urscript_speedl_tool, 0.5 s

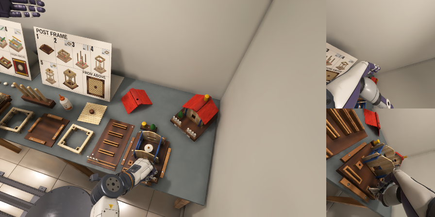R -35 713 154, 43 89 -12, 35 -4 94, 1, tips 15 37 124, 25 52 126, 6 54 125, -10 41 61, -21 40 55. L -366 224 475, 94 -1 -35, -33 -33 -88, 96, tips 15 12 123, 21 -106 124, 4 -106 125, -13 -107 122, -28 -104 102. Base. Camera 766, 2 83 55, 100 -3 0

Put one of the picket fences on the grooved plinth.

speedl(in_tool([0.011, 0.000, 0.012, -0.01, -0.17, 0.00]), a=5) # right
rq_move(255) # right
set_thumb([0.000, 0.000, 0.000]) # right
set_index([0.000, 0.000, 0.000]) # right
set_middle([0.000, 0.000, 0.000]) # right
set_ring([0.000, 0.000, 0.000]) # right
set_little([0.000, 0.000, 0.000]) # right
speedl(in_tool([0.000, 0.000, 0.000, 0.00, 0.00, 0.00]), a=5) # left
rq_move(0) # left
set_thumb([0.000, 0.000, 0.000]) # left
set_index([0.000, 0.000, 0.000]) # left
set_middle([0.000, 0.000, 0.000]) # left
set_ring([0.000, 0.000, 0.000]) # left
set_little([0.000, 0.000, 0.000]) # left
set_base([0.000, 0.000, 0.000])
